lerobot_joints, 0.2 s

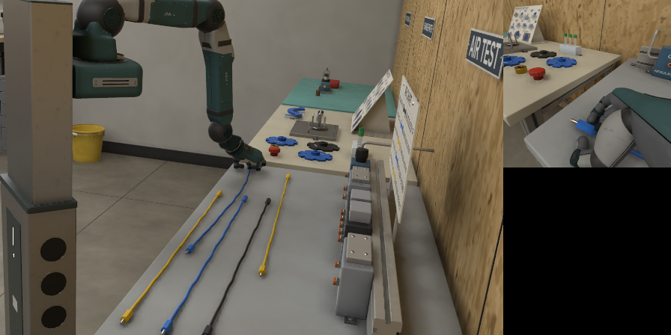R joints -9 81 92 -42 52, 640 132 -1, 28 52 -81, 87 -49 -2, 14, tips 17 27 106, 18 67 107, 6 43 74. Torso joints 857. Base. Camera -502 -1451 582, 57 77 -28, 82 -57 9
{"j1.pos": -9.4, "j2.pos": 81.1, "j3.pos": 91.7, "j4.pos": -42.0, "j5.pos": 51.5, "grip.pos": 14, "thumb_x.pos": 17.2, "thumb_y.pos": 26.6, "thumb_z.pos": 106.5, "index_x.pos": 17.6, "index_y.pos": 67.5, "index_z.pos": 107.2, "middle_x.pos": 6.2, "middle_y.pos": 43.3, "middle_z.pos": 74.3, "t1.pos": 857.1, "forward.pos": 0.0, "left.pos": 0.0, "turn_left.pos": 0.0}

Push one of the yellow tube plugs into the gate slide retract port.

{"j1.pos": -9.4, "j2.pos": 81.1, "j3.pos": 91.6, "j4.pos": -42.0, "j5.pos": 51.6, "grip.pos": 14, "thumb_x.pos": 17.1, "thumb_y.pos": 26.7, "thumb_z.pos": 106.5, "index_x.pos": 17.7, "index_y.pos": 67.5, "index_z.pos": 107.1, "middle_x.pos": 6.1, "middle_y.pos": 43.4, "middle_z.pos": 75.1, "t1.pos": 857.1, "forward.pos": 0.2, "left.pos": 0.0, "turn_left.pos": 0.0}
